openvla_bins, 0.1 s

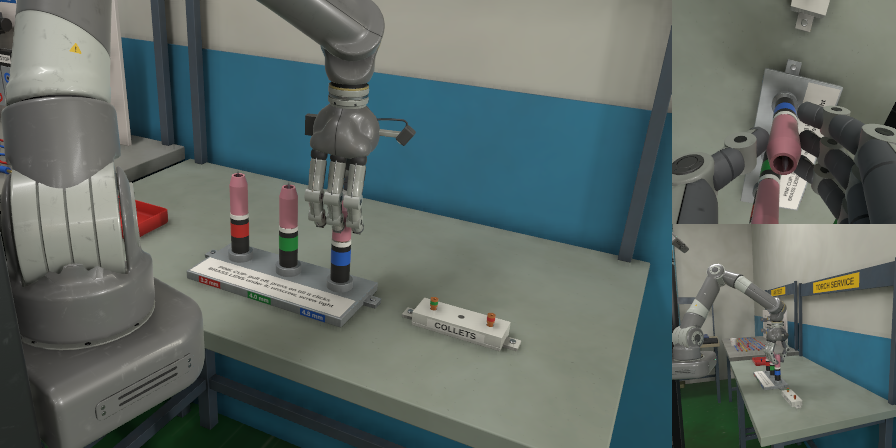R 11 -19 1062, -4 91 41, -30 38 -87, 27, tips 0 -26 176, 30 21 178, 0 24 180, -30 20 178. Camera 570, 3 -91 -41

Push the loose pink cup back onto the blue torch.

128 127 129 128 128 128 15 128 138 122 128 122 125 128 122 126 128 122 125
